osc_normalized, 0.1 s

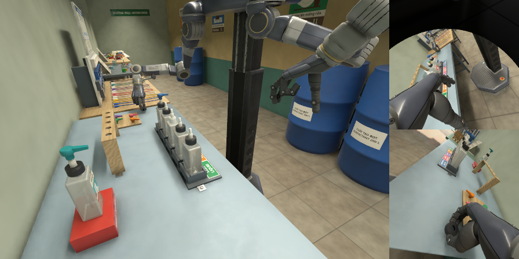R 357 -413 824, 0 0 -100, 48 88 0, 27, tips 15 26 124, 24 68 125, 6 68 125, -10 40 61, -21 40 55. L 242 449 1037, -1 0 -100, 0 100 0, 94, tips 15 8 124, 24 -101 125, 6 -101 125, -10 -40 66, -21 -39 60. Base. Camera 759 663 1222, -53 -71 -46, -79 62 -5

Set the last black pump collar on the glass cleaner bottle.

[0.015, 0.093, 0.074, -0.002, -0.001, 0.073, 0.74, 0.000, 0.000, 0.000, 0.000, 0.000, 0.000, 0.000, 0.000, 0.000, 0.000, 0.000, 0.000, 0.000, 0.000, 0.000, 0.000, 0.000, 0.000, 0.000, 0.000, 0.000, -0.95, 0.000, 0.000, 0.000, 0.000, 0.000, 0.000, 0.000, 0.000, 0.000, 0.000, 0.000, 0.000, 0.000, 0.000, 0.000, 0.000, 0.000, 0.000]
